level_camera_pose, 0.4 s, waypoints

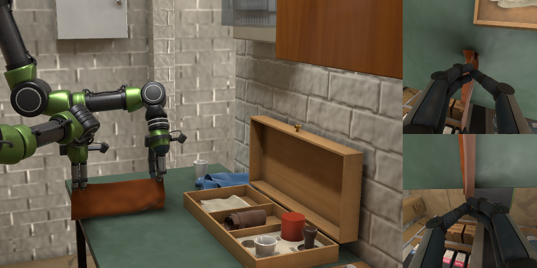R -347 473 1412, -8 98 21, 35 22 -91, 0, tips 0 -8 144, 12 3 146, -12 1 146. L -131 474 1496, -8 98 19, 35 20 -91, 0, tips 0 9 145, 12 -2 145, -12 -1 146. Base. Camera 586, 0 23 97, 100 0 0
R413618603492598521535522409000t500500500i500500500m500500500 L467618624492598519535520409000t500500500i500500500m500500500 B500500500

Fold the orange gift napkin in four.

R416626596487593533533536413000t500521488i500483491m500483490 L470626616488595530534533412000t500477487i500516491m500519489
